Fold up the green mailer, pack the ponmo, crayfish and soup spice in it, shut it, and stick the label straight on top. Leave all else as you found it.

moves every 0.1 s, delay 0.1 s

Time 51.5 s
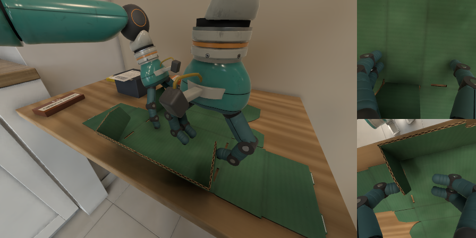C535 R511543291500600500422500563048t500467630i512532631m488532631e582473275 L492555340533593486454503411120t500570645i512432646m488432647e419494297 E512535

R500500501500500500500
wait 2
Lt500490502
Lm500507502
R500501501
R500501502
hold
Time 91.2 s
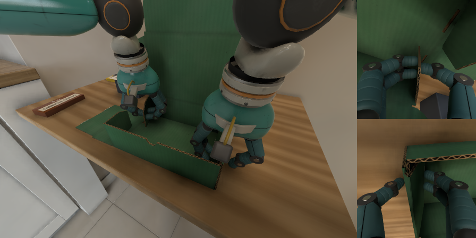C535 R518552295499598518410491542033t500470645i512520648m488519647e591477270 L478553331501597524400500504000t500510629i512495630m488495629e406490293 E512535

Rt500513500i500483494m500484494
Rt500515498
Rt500515497i500486494
Rt500516497
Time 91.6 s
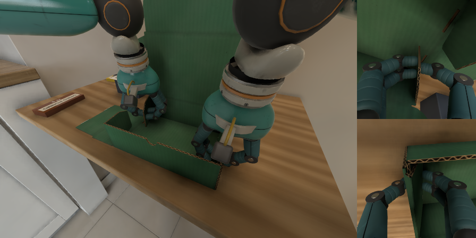C535 R518553294499598518410492542018t500482647i512517647m488516646e591477270 L478553331501597524400500504000t500510629i512495630m488495629e406490293 E512535

Rt500518495i500488496
hold
hold
hold
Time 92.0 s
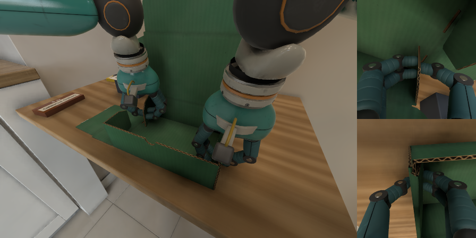C535 R519553294499598517409492542015t500486647i512518648m488517647e591477270 L477553331501597524400500503000t500510629i512495630m488495629e406490293 E512535

hold
hold
R499500500
hold
hold
Li500511493m500512492
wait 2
L496500502498506501500t500493497i500506497m500507496
L493498503497513501500t500499500i500501500m500501500
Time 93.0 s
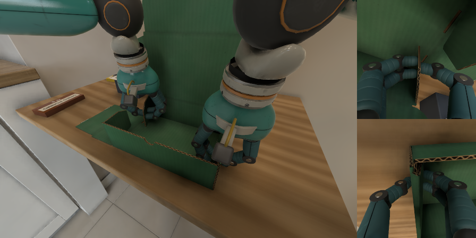C535 R518553294499598517409492542015t500486647i512518648m488517647e591477270 L477553331501597524400500503000t500510629i512495630m488495629e406490293 E512535

L492497504496516500500t500502500i500499500m500499500
R500500499501500500500 L493493503496515500500t500503500i500497500m500497500
R500501499504500499500 L497481501494511499500t500502499i500497499
R500502498506500497500 L502469498492506498500e499481505
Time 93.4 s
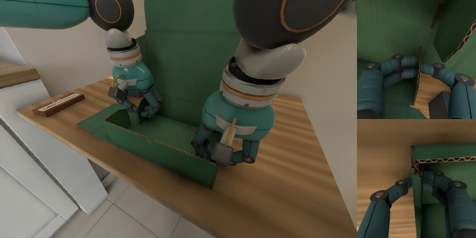C535 R518553294499598519409491542014t500487647i512518648m488517646e590477270 L474550332505598517404501526003t500513630i512494630m488493630e403485293 E512535

R499502497507499497500 L512469492493503499500e507483508
R497502496506499497500 L522476486495503500500
R497502494505500498500 L533487481497504501500t500499500i500497500m500498500
R496502492504500499500 L540496478498504503500i500497501m500497501
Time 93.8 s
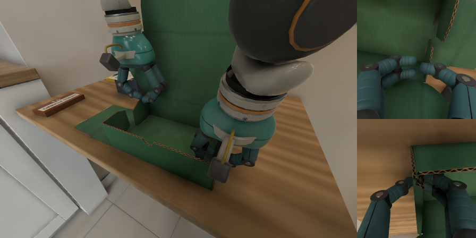C535 R518553293504596528409492540013t500487647i512517648m488517646e588478272 L481538328508599508405505532004t500514629i512492630m488492630e409481297 E512535

R496503492503500499500 L543500477499505504500
R496503492503500499500 L543500477500505504500
R496503492502500498500 L543500477500505503500
R496503492502500499500 L543501477500504503500t500500501
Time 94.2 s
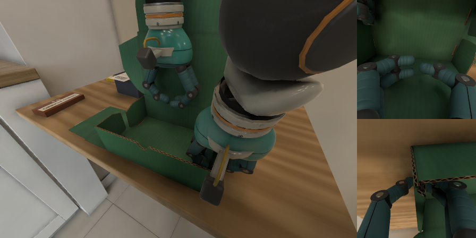C535 R516553290505594532409491540012t500488647i512517647m488516646e586479272 L498537319503600506408501538006t500513629i512489630m488489631e423482301 E512535

R497503494 L543502478500503502500
R499503497501500499500 L540503480
L525503487
hold
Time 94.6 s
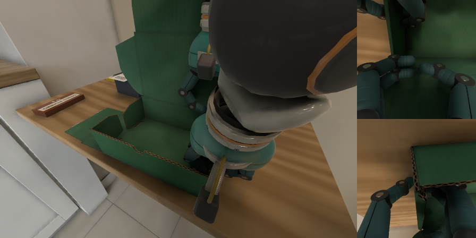C535 R515553289507593535409491540011t500488646i512516647m488516646e584480273 L516538309500600505409498542006t500513630i512489630m488489631e442484302 E512535

hold
hold
hold
hold
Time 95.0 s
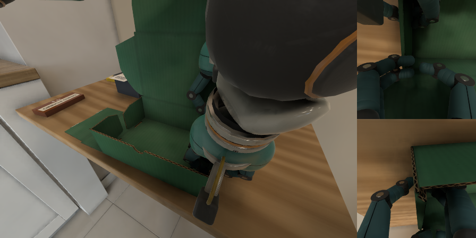C535 R515553288507593535409492540011t500488646i512516647m488516646e584480273 L518539308500600506409498542006t500513630i512489630m488489631e444484302 E512535

L498506502
L497512503500499500500
R500504498 L497512503
R499504499e499499501 L496511502
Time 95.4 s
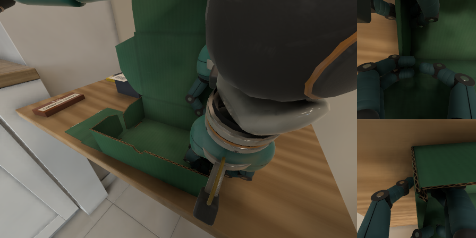C535 R515553288507593535409492540009t500489646i512515647m488514646e584480273 L518541309501600505409499542006t500513630i512490629m488490630e443485302 E512535

R499504499 L495514503
R498504499t500511496 L495516503i500498503m500498501
L494519504i500497505
R498505500i500493498 L493520504m500498502
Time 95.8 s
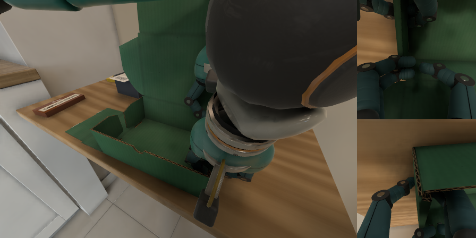C535 R516554289507593536409492540005t500491646i512512646m488512645e584480273 L518542309503600505409501542005t500513630i512491627m488490629e441486302 E512535

L493519504i500496506m500497503
Ri500494498 Li500496507
Lm500497504
Li500496508
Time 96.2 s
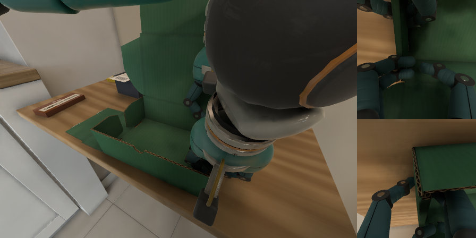C535 R516554289507593536409492540005t500491646i512512646m488512645e584480273 L517543309504600505409502542006t500513630i512490627m488489629e441487302 E512535

hold
Li500495509m500497505
hold
Li500495509
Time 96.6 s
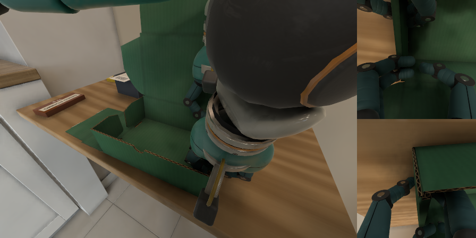C535 R516554289507593536409492540005t500491646i512512646m488512645e584480274 L517542309504600504409502542006t500513630i512490629m488489630e440487302 E512535

Rt500505498i500501500m500500499
Rt500490498i500507498m500507498
Rt500492497m500507498
R499504500t500492497i500507498m500507498 Li500494508
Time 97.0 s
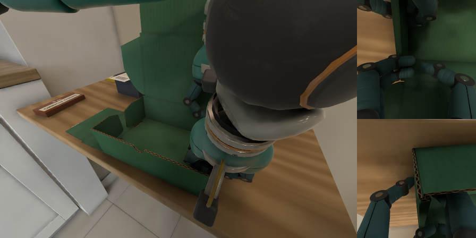C535 R515554288507593535409492540011t500486645i512513643m488515644e584480274 L517542309505600504409502542006t500513630i512490630m488489631e440487302 E512535

Rt500486500i500511501m500510501 Lm500497502
Rt500490502i500515503m500507501
Rt500494503i500516504m500505502 Lm500498501
Ri500516503m500501501
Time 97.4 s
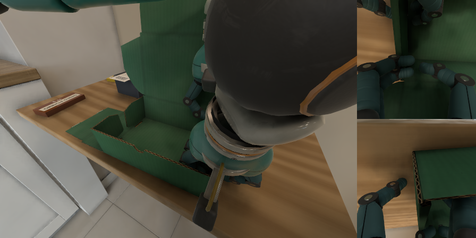C535 R515555288507593535409492540033t500474644i512522643m488525644e584481274 L517542310504600504409502542007t500513630i512489631m488488632e440487302 E512535

Rt500501502i500513503
Rt500501501i500508503
Rt500501501i500500503 Lm500498500
Rt500501500i500493503 Li500495507
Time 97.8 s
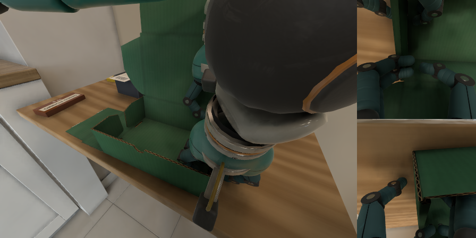C535 R515554288507593535409492540037t500474646i512531645m488525645e584480274 L517542310504600504409502542007t500513630i512489631m488488632e440487302 E512535

R501503503499500500500t500501499i500492502 Lm500499500
Rt500500499i500490501
Rt500499499i500487498 Lt500501500i500493507m500498500
R504490503498501500500i500486496 L495509503t500510500i500483506m500488500
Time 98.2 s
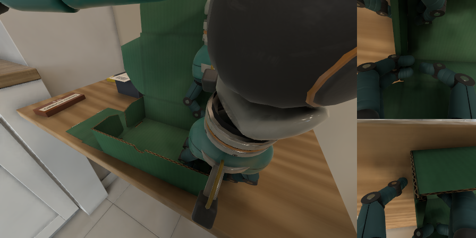C535 R514554288505594535409490539034t500475646i512527648m488525645e584480273 L517542310504600504409502542007t500513630i512489631m488488631e441487302 E512535

R504470503496502501500t500499500i500490496 L494495503t500518501i500472505m500482499e501490503
R502459503496501502500i500500498m500500501 L489489506t500521504i500461509m500475507
R502464500495500503500i500507501 L480489509t500520512i500468511m500480514
R503472498494500503500i500508502m500499501 L473494510t500516514i500491508
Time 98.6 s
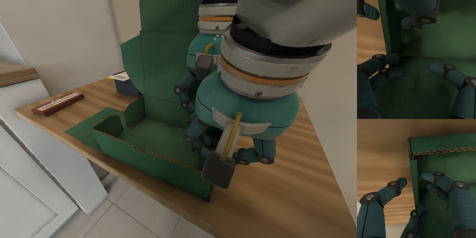C535 R516539288503596529410490541031t500474646i512518644m488525645e588471273 L511538312501600506409499541060t500535635i512452642m488463639e436482302 E512535

R506476500494499504500i500506502m500499501 L471499511i500503505m500496507
R520482502493499505500 L469504505499500500500m500497503
R537489504492499506500 L468508497498500500500i500504501
R547493505492499506500 L468510491498500501500m500498501
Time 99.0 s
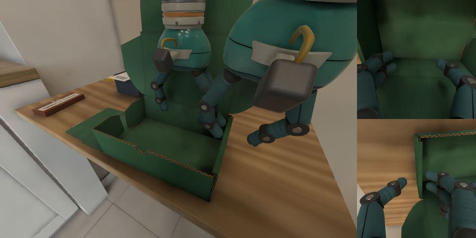C535 R522531288497598521410488541033t500474646i512524646m488525646e596466269 L500538314501600505409499541072t500545646i512454647m488457646e427482302 E512535

R551494505493499507500 L468511489498500501500t500501500
R550494508493499507500e539489460 L470513489498500500500t500501500
R547495512493499506500 L473514490498500500500
R539496522495499503500 L481517494498500500500
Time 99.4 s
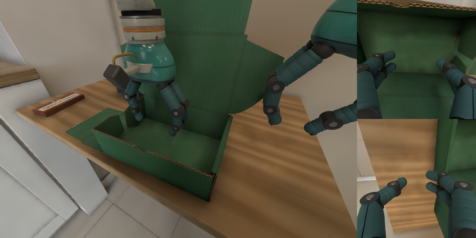C535 R544527292487599511411483541033t500474646i512524646m488525646e616462252 L486542310501600503409500542072t500545646i512455647m488456646e413483298 E512535

R530498532498499501500 L490521497
R521500538 L497523499
R514500538499500500500 L499522500
R500499531498500501500 L500519500
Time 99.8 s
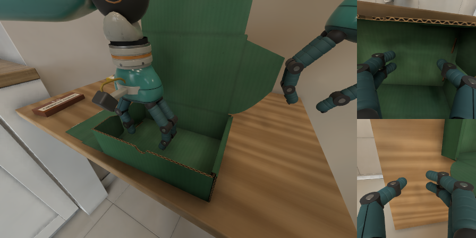C535 R556526306484598507411483541033t500474646i512524646m488525646e619461248 L482551308501600502409500542072t500545646i512455647m488456646e408487295 E512535

R484499521497499502500 L500514500
R474500515496499502500 L500511499
R471500514495499502500 L500511499
R479501509e482500517 L499511499
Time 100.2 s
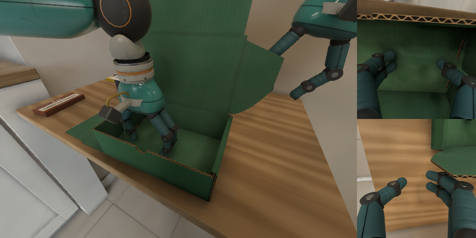C535 R548525315481598502411482541033t500474646i512524646m488525646e611463257 L482555309501600502409500542072t500546646i512456646m488456646e408490294 E512535

R491502504
Li500498501
Lt500499500
L498511500
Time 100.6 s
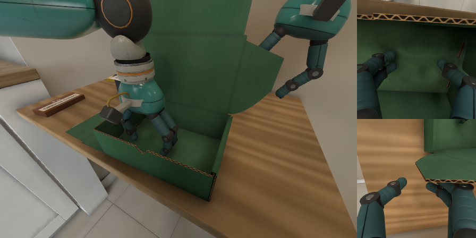C535 R544525317481598500410482541033t500474646i512524646m488525646e606463262 L482555309501600502409501542073t500546645i512457646m488456646e408490295 E512535

Lm500499501
Lt500498501i500497502
R501500502
Lt500498501
hold
Li500497501
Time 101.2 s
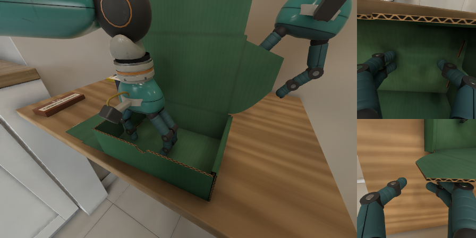C535 R545525317481598500411482541033t500474646i512524646m488525646e606463262 L482555309502600502409501542072t500546645i512457646m488456647e408490295 E512535

hold
R500500497501500500500 Li500496501
R501501484505501502500 Lm500499500
R500502473508502504500 Lt500498500
R494502470509501507500
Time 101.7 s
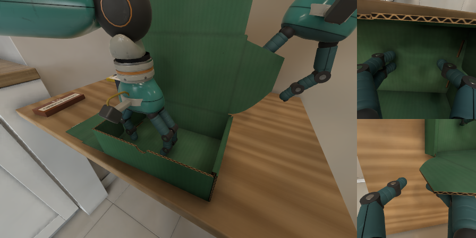C535 R545525312479598505411479541033t500474646i512524646m488525646e610463259 L482555309501600502409501542072t500545645i512456646m488455647e408490295 E512535

R487503473508501509500i500500501
R479504480506500511500 Lt500498501i500496502
R472503486505500511500i500501502
R469503493505500509500i500504502
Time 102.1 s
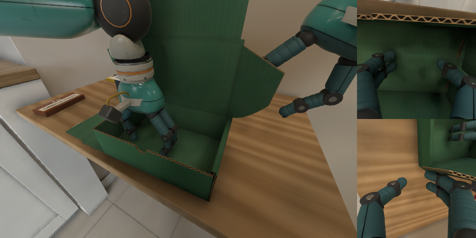C535 R536526301464592517417460539031t500474646i512520646m488525646e619467248 L482555309501600501409501542072t500546646i512456646m488455647e408490295 E512535

R469502499506501506500i500509502
R473501502509503500500i500514501
R477500505512505494500i500512500 Li500495501m500501500
R478499508511506490500i500511499m500513503e477498525 Lt500497500
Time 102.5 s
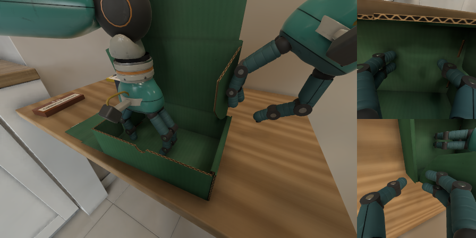C535 R527527300462588528420454537031t500474646i512527648m488518645e617469251 L482555309501600501409501542073t500546646i512457647m488455647e408490295 E512535

R482499510510507487500i500502499m500516503e472495529 Li500494501
R486498512508506485500i500495500m500517503 Lt500497500
R488498514506505484500i500493500m500515502 Li500494501
R489497520505504484500i500494500m500509501
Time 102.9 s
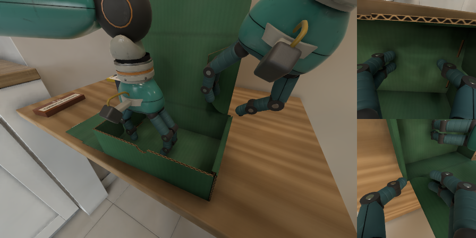C535 R520526305485589544414466539039t500474646i512528647m488532648e602468265 L482555309501600502409501542072t500545646i512456646m488455647e408490295 E512535

R491497523504503486500m500499500
R496496523502502490500i500498500m500495499
R499497515499500495500m500496499
R497499495495499501500 Li500495502
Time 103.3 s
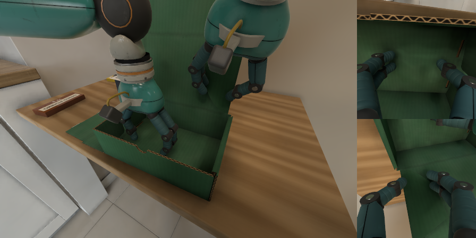C535 R518525313500588547411478541037t500474646i512525647m488530648e592465271 L482555309501600502409501542072t500545645i512456646m488455647e408490295 E512535

R495500477493498505500
R494501469491498506500 Lt500498500
R494501472492498506500m500499500
R496500485495499504500
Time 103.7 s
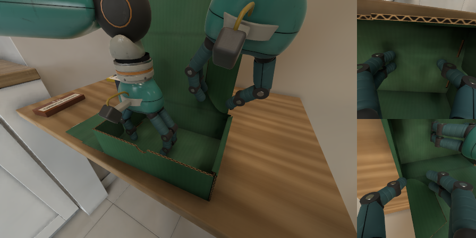C535 R515525301492593537412476540036t500474646i512525647m488530647e594466270 L482555309502600501409501542072t500545645i512456647m488456647e408490294 E512535

hold
R500501501 Lt500498501
Li500494501
hold
